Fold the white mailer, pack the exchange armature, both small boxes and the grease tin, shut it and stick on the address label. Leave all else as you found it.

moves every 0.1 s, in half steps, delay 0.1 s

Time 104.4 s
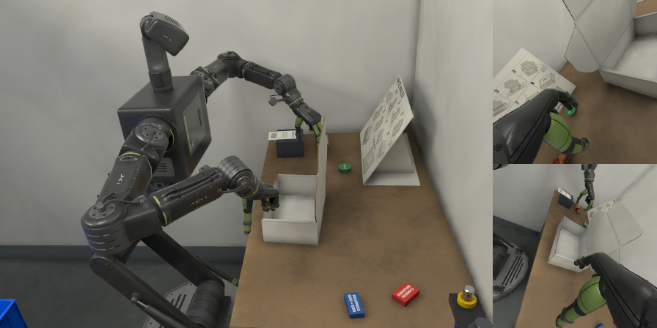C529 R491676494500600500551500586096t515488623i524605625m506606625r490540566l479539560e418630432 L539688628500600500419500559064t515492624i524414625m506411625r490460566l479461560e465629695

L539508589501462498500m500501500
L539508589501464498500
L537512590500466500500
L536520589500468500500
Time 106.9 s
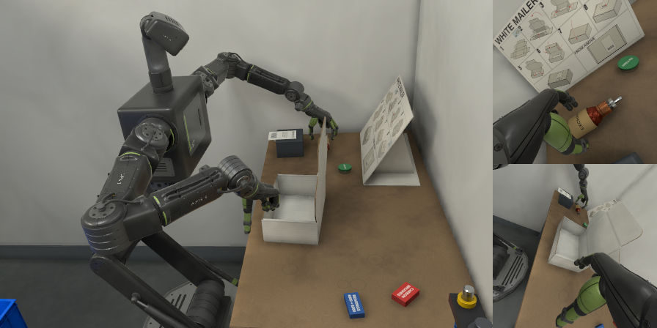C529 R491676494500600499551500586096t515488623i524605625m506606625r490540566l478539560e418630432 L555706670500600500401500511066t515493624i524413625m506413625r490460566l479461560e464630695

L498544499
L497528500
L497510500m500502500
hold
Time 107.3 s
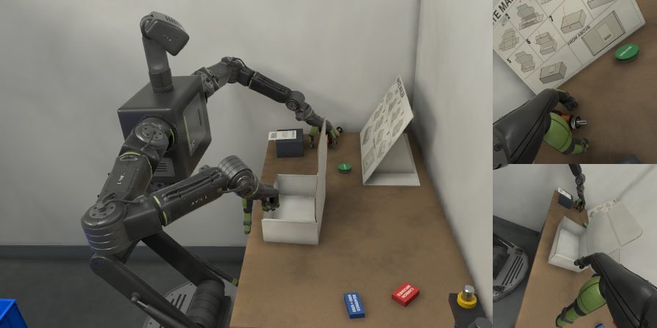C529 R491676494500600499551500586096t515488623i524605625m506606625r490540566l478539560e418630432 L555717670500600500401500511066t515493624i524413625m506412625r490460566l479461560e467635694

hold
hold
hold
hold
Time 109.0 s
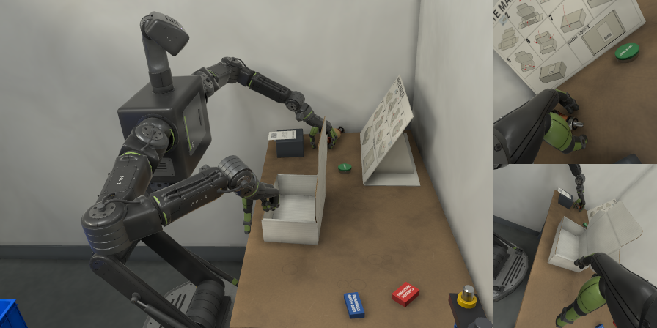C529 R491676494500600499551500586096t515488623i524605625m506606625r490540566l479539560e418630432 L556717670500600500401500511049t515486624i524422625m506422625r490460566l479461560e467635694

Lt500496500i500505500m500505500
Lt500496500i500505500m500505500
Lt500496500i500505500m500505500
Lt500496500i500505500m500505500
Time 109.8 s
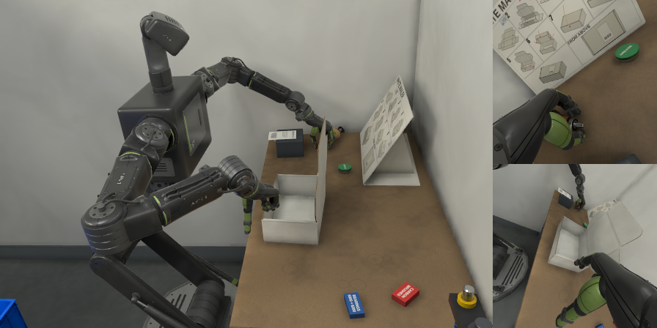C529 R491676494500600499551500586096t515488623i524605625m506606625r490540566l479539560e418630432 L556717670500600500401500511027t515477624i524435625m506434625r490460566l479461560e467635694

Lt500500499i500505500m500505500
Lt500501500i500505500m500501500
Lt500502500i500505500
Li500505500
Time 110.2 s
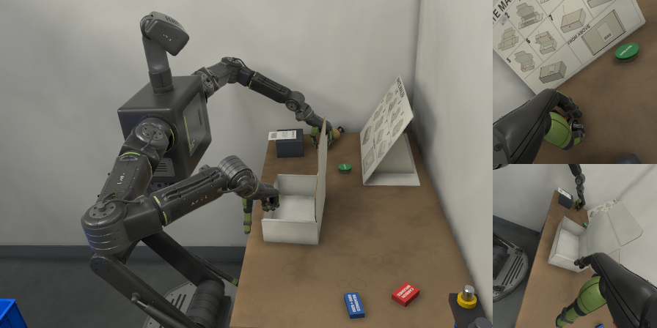C529 R491676494500600499551500586096t515488623i524605625m506606625r490540566l479539560e418630432 L556717670500600500401500511021t515476624i524441625m506438626r490460566l479461560e467635694

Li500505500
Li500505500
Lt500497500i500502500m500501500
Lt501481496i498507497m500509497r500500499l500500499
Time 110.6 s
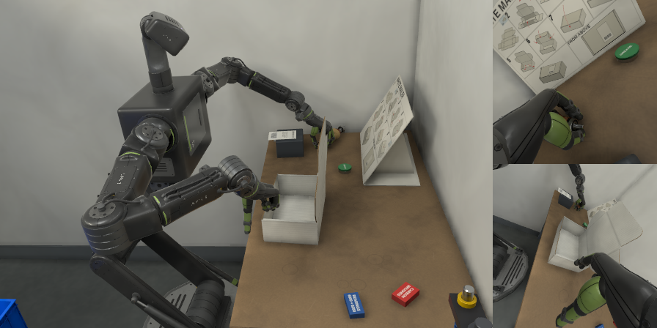C529 R491676494500600499551500586096t515488623i524605625m506606625r490540566l479539560e418630432 L556717670500600500401500511019t515476624i524447626m506437626r490460566l479461560e467635694

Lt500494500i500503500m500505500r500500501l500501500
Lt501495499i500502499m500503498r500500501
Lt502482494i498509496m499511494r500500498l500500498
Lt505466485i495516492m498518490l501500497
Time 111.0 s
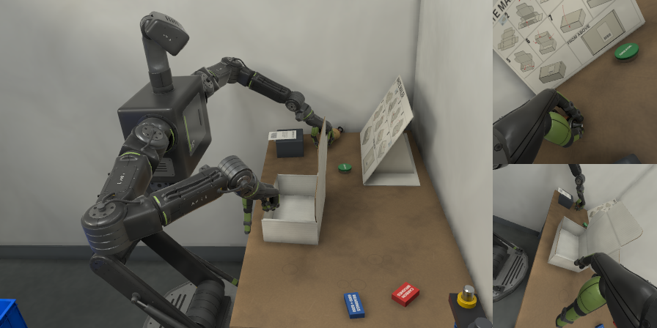C529 R491676494500600499551500586096t515488623i524605625m506606625r490540566l479539560e418630432 L556717670500600500401500511010t515470624i524451625m507439625r490460566l479462560e467635694

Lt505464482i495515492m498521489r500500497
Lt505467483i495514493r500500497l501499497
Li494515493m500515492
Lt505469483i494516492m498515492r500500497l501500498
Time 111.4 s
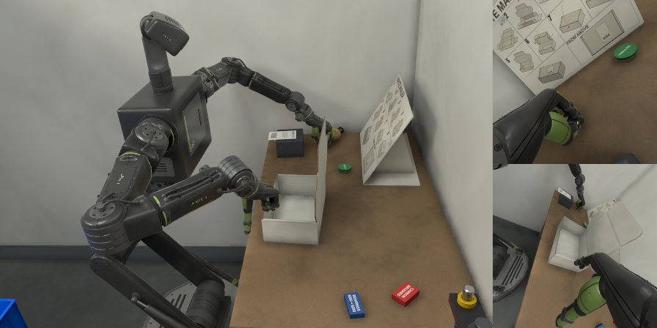C529 R491676494500600499551500586096t515488623i524605625m506606625r490540566l478539560e418630432 L555717669500600500401500512000t514459621i523455623m507448622r490459563l479461556e467635694

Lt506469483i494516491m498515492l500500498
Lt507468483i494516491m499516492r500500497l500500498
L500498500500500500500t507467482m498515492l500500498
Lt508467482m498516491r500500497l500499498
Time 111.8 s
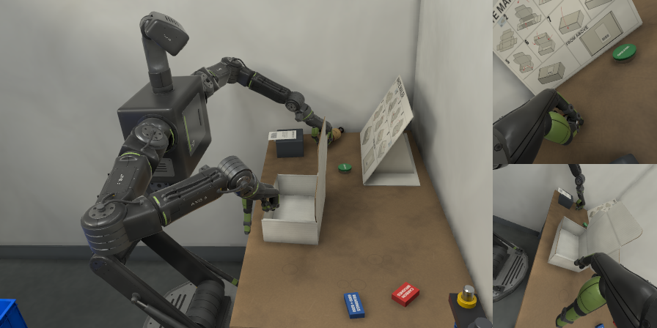C529 R491676494500600499552500586096t515488623i524605625m506606625r490540566l479539560e418630432 L555717669501600500401501512000t512459621i522457623m506449623r490459561l479460554e467635694

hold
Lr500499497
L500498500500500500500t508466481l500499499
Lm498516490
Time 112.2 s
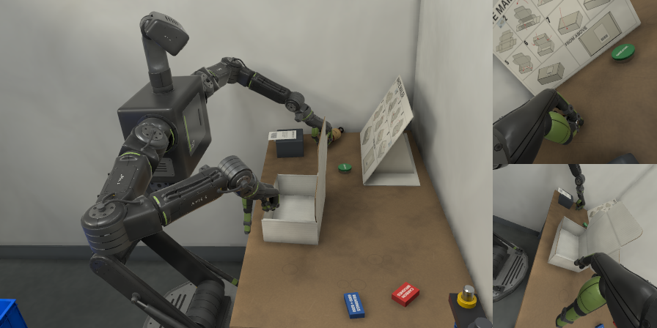C529 R491676494500600499551500586096t515488623i524605625m506606625r490540566l478539560e418630432 L555717669501600500401501513000t512459621i522458623m506450623r490458559l479460552e467635694

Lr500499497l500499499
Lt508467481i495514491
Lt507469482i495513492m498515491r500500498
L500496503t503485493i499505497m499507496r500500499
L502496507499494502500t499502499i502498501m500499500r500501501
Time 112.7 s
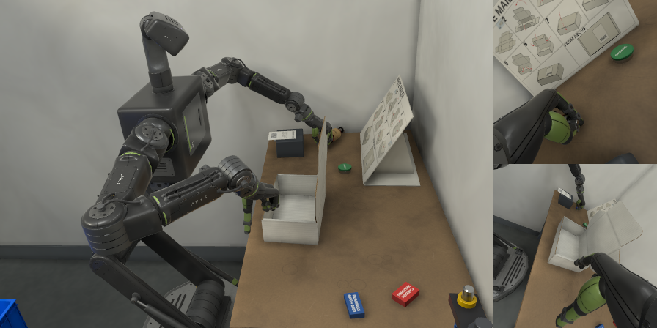C529 R491676494500600499551500586096t515488623i524605625m506606625r490540566l478539560e418630432 L555717668501600500401501514000t512459621i522458622m506449623r490456558l478458551e467635694

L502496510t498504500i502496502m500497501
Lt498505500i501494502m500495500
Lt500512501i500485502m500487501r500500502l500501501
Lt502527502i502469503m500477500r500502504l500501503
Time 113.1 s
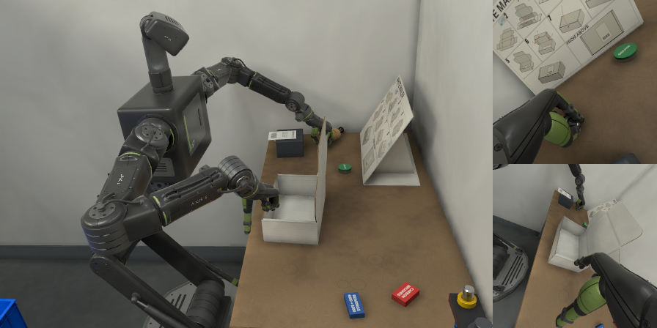C529 R491676494500600499551500586096t515488623i524605625m506606625r490540566l478539560e418630432 L555717669500600500401500512000t512464622i525454624m506446624r490457558l478458551e467635694

L500466500t503539500i501460500m499462498r500501503l501502506
L498424499t503527500i500476500m500474499
L498394499t501506500i498486499m500489501r500500502l500500503
L498390496t501494501i498496499m500502501l500500502
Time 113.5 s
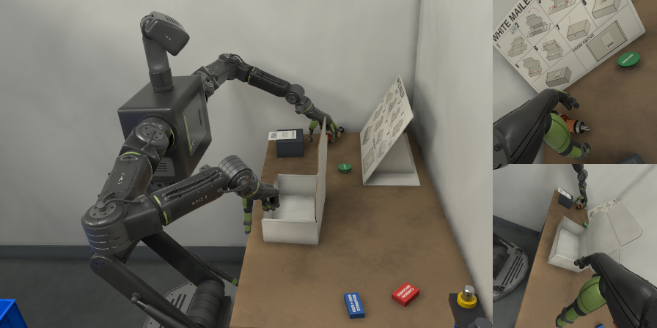C529 R492676494500600499551501586096t515488623i524605625m506606625r490540566l478539560e418630432 L556706670500600500401500511074t515501623i525416626m506409624r490458562l479461557e465631695

L500420497t500493501m500504501r500500502
L498464499r500500502l500500502
hold
Lr500501501
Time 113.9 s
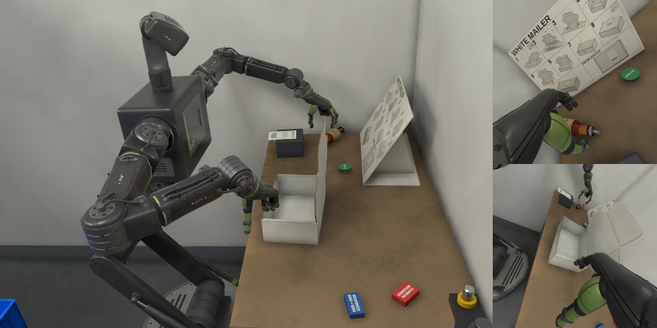C529 R491676494500600499551500586096t515488623i524605625m506606625r490540566l479539560e418630432 L556693670500600500401500511066t515494624i524413625m506413625r490459565l478460559e462625696

Lr500501501
Ll501501500
hold
L498500499
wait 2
L502498501503502500500
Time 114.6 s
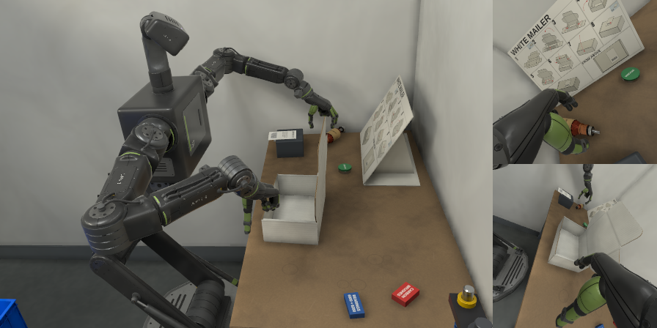C529 R491676494500600499551500586096t515488623i524605625m506606625r490540566l479539560e418630432 L556693670500600500401500511066t515494624i524413625m506413625r490460566l479461559e462625696

L510504513508514499500
L520508526514528496500
L524510530515534494500
L524512530517534496500
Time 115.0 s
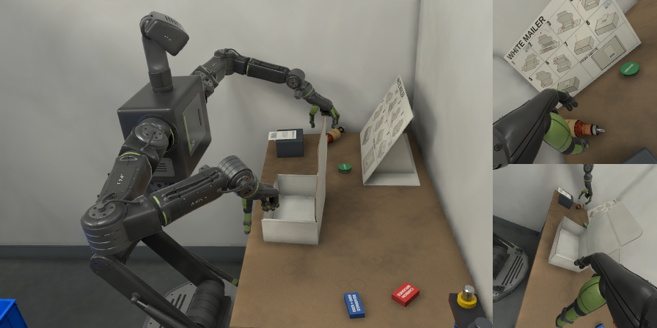C529 R491676494500600499551500586096t515488623i524605625m506606625r490540566l479539560e418630432 L558694673501600505402500522066t515494624i524413625m506413625r490460566l479461559e463627696

L523512532517534496500
L523510532517534496500
L521512531518534494500
L521516531518534494500
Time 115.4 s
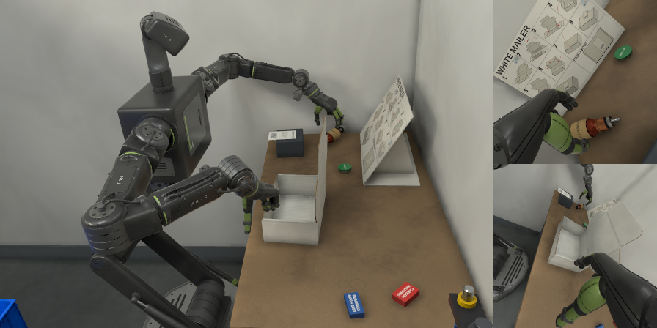C529 R491676494500600499551500586096t515488623i524605625m506606625r490540566l479539560e418630432 L563697680507598516411499546066t515494624i524413625m506413625r490460566l479461559e467632694

L518528525514528496500
L513542519511522496500
L508554512508514496500
L505556507506508499500
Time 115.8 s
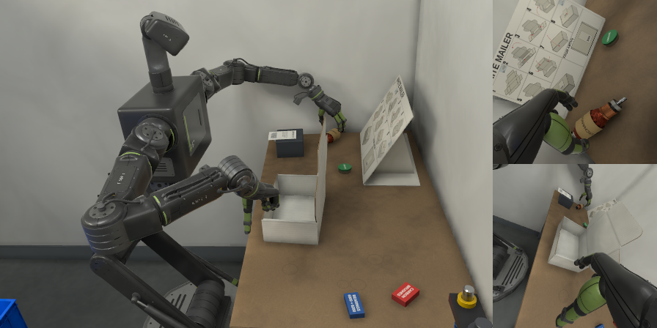C529 R491676494500600499551500586096t515488623i524605625m506606625r490540566l478539560e418630432 L568704686514596524423496563066t515494624i524413625m506413625r490460566l479461559e471638692

L500550503
L500540500
L498522499
L498506499
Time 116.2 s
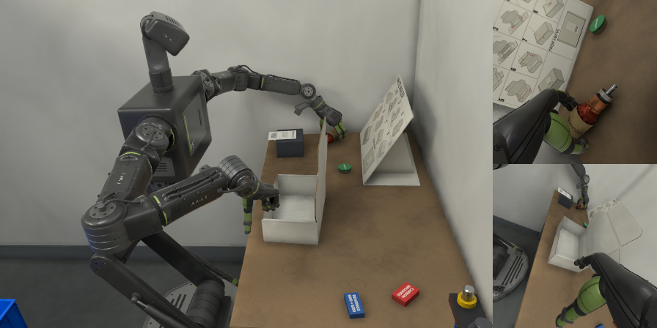C529 R492676494500600499551501586096t515488623i524605625m506606625r490540566l479539560e418630432 L569715687515595526425494566066t515494624i524413625m506413625r490460566l479461559e474644690

hold
hold
Lt500496500i500505500m500505500
hold
Lt500496500i500505500m500505500
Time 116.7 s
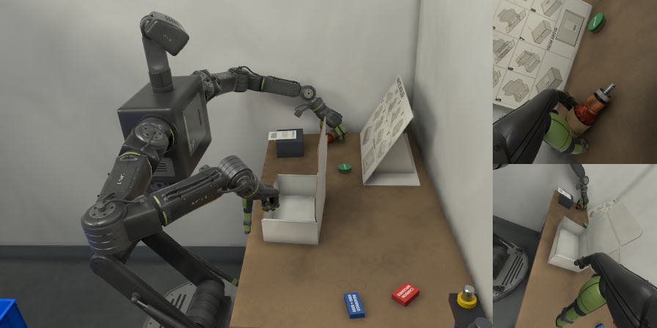C529 R491676494500600499551500586096t515488623i524605625m506606625r490540566l478539560e418630432 L569716687515595526425495566064t515493624i523413625m506414625r490460566l479461559e474644690

Lt500496500i500505500m500505500
Lt500496500i500505500m500505500
Lt500496500i500505500m500505500
Lt500496500i500505500m500505500
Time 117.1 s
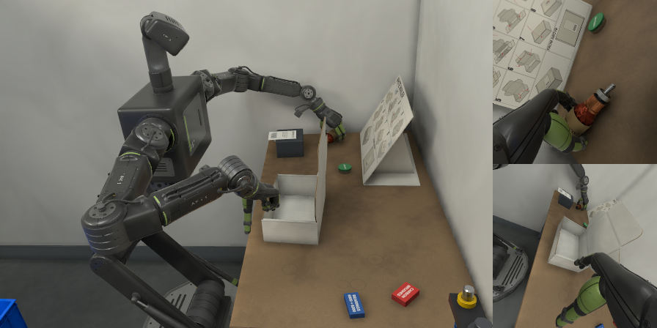C529 R491676494500600499551500586096t515488623i524605625m506606625r490540566l478539560e418630432 L569716687515595526425494566053t515488625i523418625m506421625r490460566l479461559e474644690

Lt500496500i500505500m500505500
Lt500496500i500505500m500505500
Lt500501500i500505500m500505500
Li501505500m501500500
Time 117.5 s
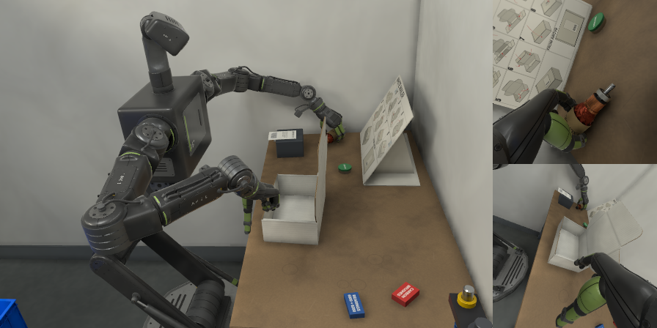C529 R491676494500600499551500586096t515488623i524605625m506606625r490540566l478539560e418630432 L569716687515595526425494566045t515484625i523423625m506426625r490460566l479461559e474644690

Li501505500m500499500
L497498500i500505500
Li500505500
Li500505500
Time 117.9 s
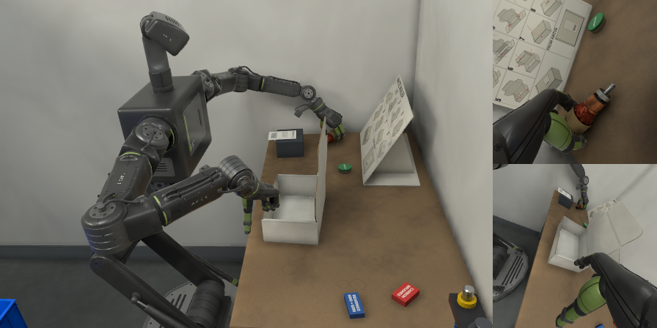C529 R491676494500600499551500586096t515488623i524605625m506606625r490540566l478539560e418630432 L568716687515595526425494566044t515486625i524428626m506426626r490460566l479461559e474644690

Lt500497500i500501500m500502500
Lt501481497i499508498m500509497r500500499l500499499
Lt503466491i498516495m500516494r500500497l500500498
Lt504457484i497522492m499521491l501500497
Lt503466489i498518495m499517494r500500497l501500497
Lt502470492i499517496m499516495r500500497
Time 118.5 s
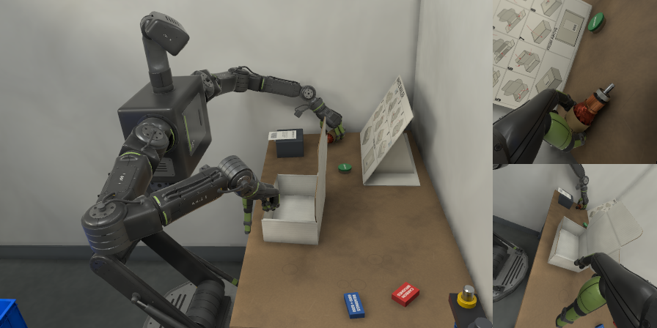C529 R492676494500600499551501586096t515488623i524605625m506606625r490540566l479539560e418630432 L568717687515595526425494566037t515481624i523430625m507428625r490460564l479461558e474644690

Lr500500497l500500498
Lt502468490i498518495m500517494r500500497l500500498
Lt502463488i498520494m500519493l500500498
Lt503460485i497522493m499521492r500499497l500499498
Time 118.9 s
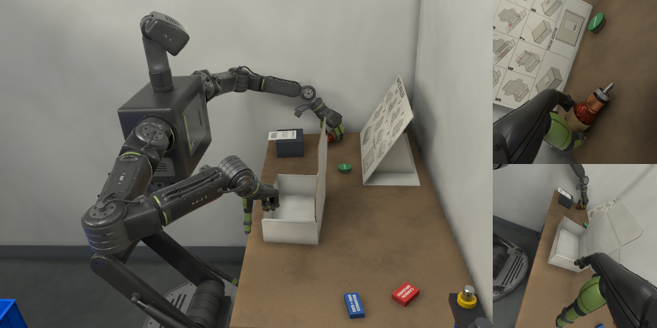C529 R492676494500600499551501586096t515488623i524605625m506606625r490540566l478539560e418630432 L569716687515595525425495566037t516481624i524430625m506428625r490460560l479461554e474644690

Lt502464488i498520494m499519493l500499498
L497494500t503458483i497523492m499522491
L495472496t502465488i498519494m499518493r499499498l500499499
L491448492t502466489l500499499
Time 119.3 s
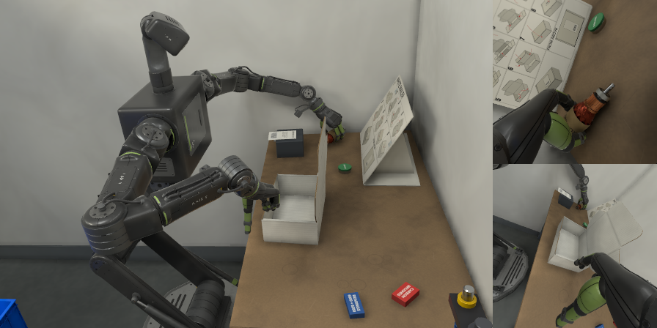C529 R492676494500600499551501586096t515488623i524605625m506606625r490540566l478539560e418630432 L568716687515596525425494566036t515480624i524430625m507428625r490459557l479460552e474644690

L490418484t503462486i498521493m499520492r500499499
L483400473500498497500t503458484i497523492m499521492r500498499l500499499
L477398458498494499500
L473406447500492500500
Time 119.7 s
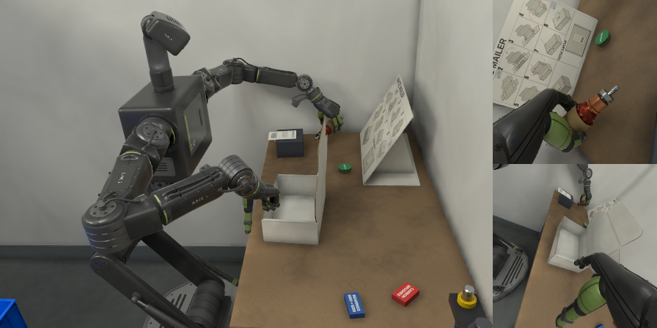C529 R492675494500600499551501586096t515488623i524605625m506606625r490540566l478539560e417630432 L566701683516595526424495565036t515481624i524430625m507429625r490457556l478458551e469636693

L468430435500492500500
L463446426498490499500
L455468416498488499500
L448478408497486497500
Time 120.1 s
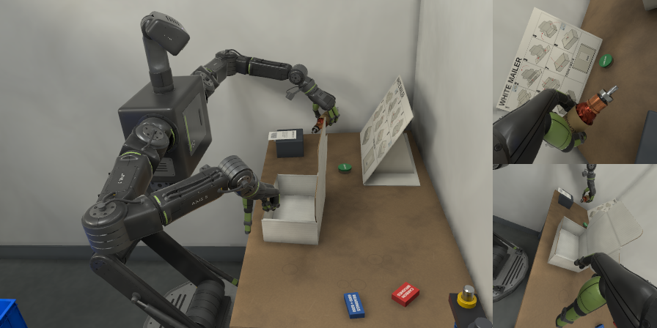C529 R492676494500600499551501586096t515488623i524605625m506606625r490540566l479539560e418630432 L559688669514595527420495559036t515481624i523430625m506429625r490457555l478458550e464628696

L445488406497486497500
L445490406497488497500
L447490404498488499500
L447490404497486500500
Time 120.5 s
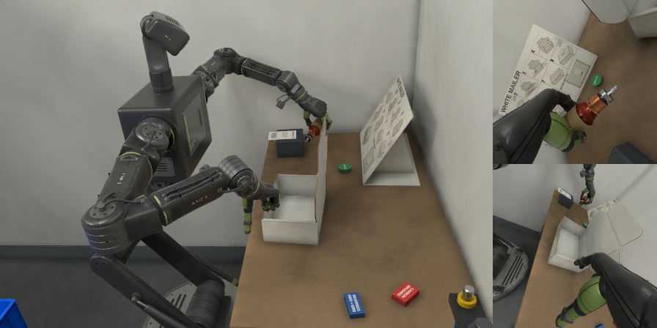C529 R492676494500600499551501586096t515488623i524605625m506606625r490540566l478539560e418630432 L548687649514595527414498552036t515481624i523430625m506429625r490457555l478458550e462626696

L449490404499486504500
L451490403502486507500e561560473
L453490402503484513500e581570455
L455490404504484517500
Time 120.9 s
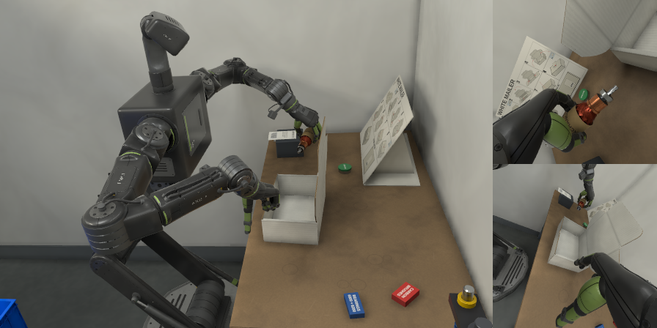C529 R492675494500600499551501586096t515488623i524605625m506606625r490540566l479539560e418630432 L537687628508595529409495542036t515481624i523430625m506429625r490457555l478458550e471636692

L455492401506486521500
L459492402508486519500
L463492400506486515500e595546394
L466492400504488508500e588512393
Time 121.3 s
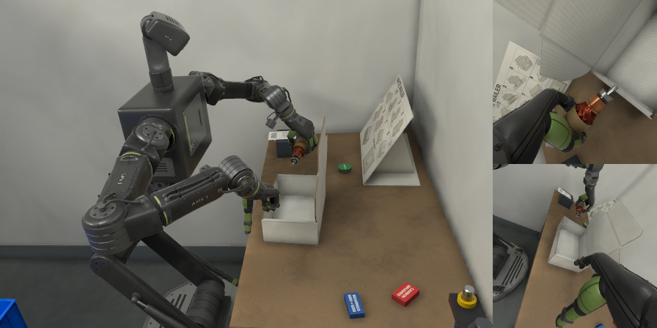C529 R492676494500600499551501586096t515488623i524605625m506606625r490540566l478539560e418630432 L528687607492594532407481531036t515480624i523430625m506429625r490457555l478458550e492652675

R497498500 L469492399502490501500e581484398
L473494400499490494500e571472398
L479496400497492487500e562466399
L482496402495494481500e554458397
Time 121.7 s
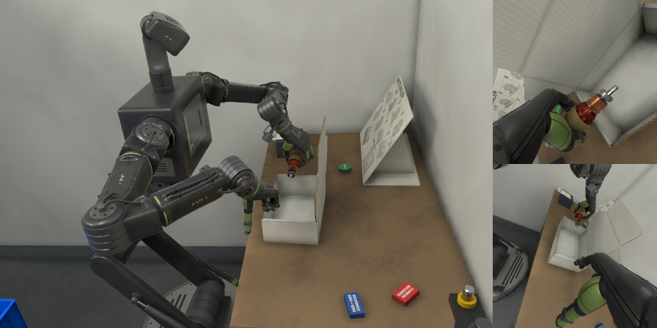C529 R492676494500600499551501586096t515488623i524605625m506606625r490540566l478539560e418630432 L522687585490594533404482523036t515480624i523430625m506429625r490457555l478458550e509652653

L486498406494496472500e544456396
L488498410491498467500e534450396
L488500410489500466500e523446387
L490500417491500467500e513448389
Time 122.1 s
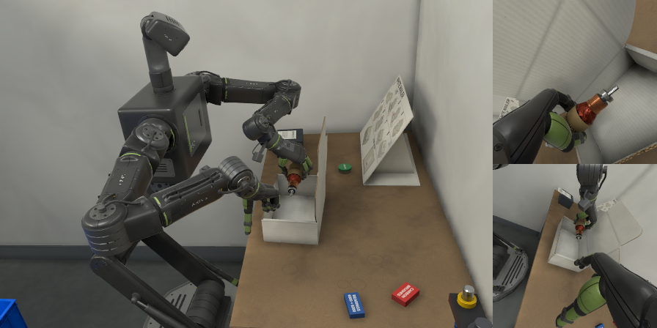C529 R492676494500600500551500586096t515488623i524605625m506606625r490540566l478539560e418630432 L521688564510595529402504521036t515481624i523430625m506429625r490457555l478458550e519642630

L492498450494500479500e504466429
L496494486e501488480
Le500498503
hold
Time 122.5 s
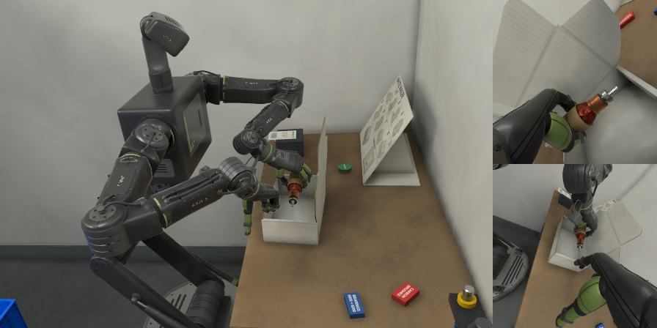C529 R492676493500600500551500586096t515488623i524605625m506606625r490540566l478539560e418630432 L520689554523594526404517521036t515481624i523430625m506429625r490457555l478458550e521635614

hold
hold
hold
hold
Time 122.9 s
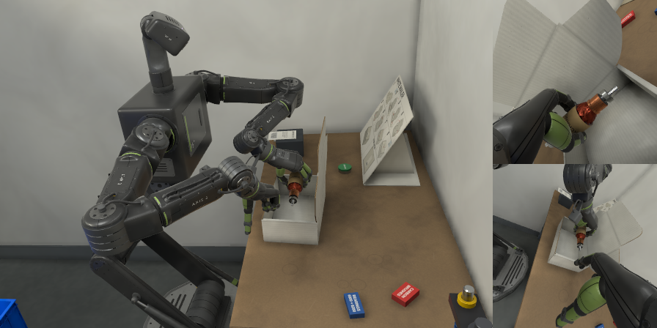C529 R492676494500600500551500586096t515488623i524605625m506606625r490540566l478539560e418630432 L520689555522594526404517521036t515481624i523430625m506429625r490457555l478458550e521636614

hold
L507514498486506501500
L514540493473510501500
L517558496473510501500e494532545
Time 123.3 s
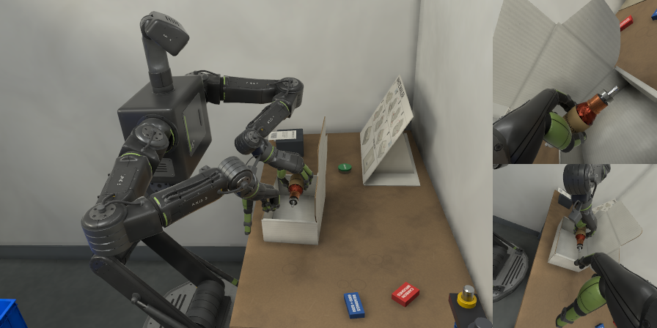C529 R492676494500600500551500586096t515488623i524605625m506606625r490540566l479539560e418630432 L522692554522596519404518523036t515481624i523431625m506429625r490457555l478458550e521637616

L514566496477510502500t502458483e492534538
L510568498483506502500e491536526
L506564499489504501500e490534515
L503550500e492526504
